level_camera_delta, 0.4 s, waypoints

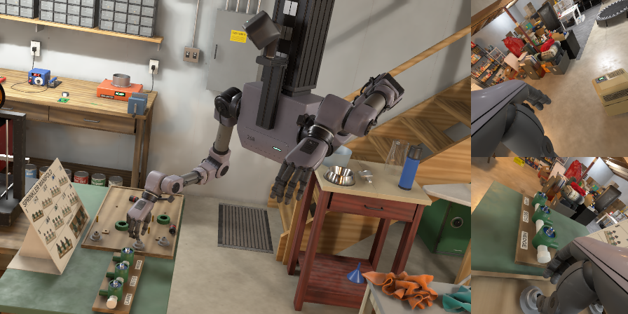R -210 1077 1811, 0 100 0, -48 0 -88, 27, tips 15 26 124, 22 68 125, 5 68 125, -11 40 66, -27 38 59. L 220 514 1174, 0 100 0, 63 0 78, 96, tips 15 12 123, 26 -105 124, 5 -106 125, -16 -106 122, -40 -102 103. Base. Camera 1148, 6 36 93, 99 -16 0

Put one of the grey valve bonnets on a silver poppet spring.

R502505506500500500501t500500500i500500500m500500500r500500500l500500500 L500500500500500500500 B500500500
